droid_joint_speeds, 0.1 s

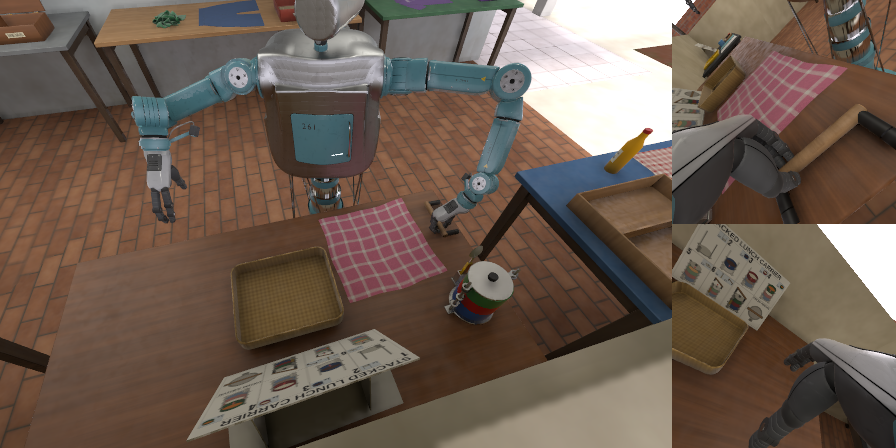R joints 28 68 1 125 64 -90 32, 440 -380 1076, 0 0 -100, 100 0 0, 96, tips 15 -12 123, 21 106 124, 4 106 125. L joints -51 111 4 101 -30 28 76, 327 420 817, -4 15 -99, -26 95 16, 15, tips 15 -30 124, 22 -60 126, 4 -61 125. Torso joints 325. Base. Camera 980 28 1664, -62 2 -79, 1 100 1

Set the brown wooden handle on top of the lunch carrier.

[-0.02, 0.00, 0.02, 0.00, 0.00, 0.00, 0.00, 0.00, 0.000, 0.000, 0.000, 0.000, 0.000, 0.000, 0.000, 0.000, 0.000, 0.48, 0.02, -0.36, 0.15, -0.06, 0.05, 0.12, 1.00, 0.000, 0.000, 0.000, 0.000, 0.000, 0.000, 0.000, 0.000, 0.000, 0.000, 0.000, 0.000, 0.00]
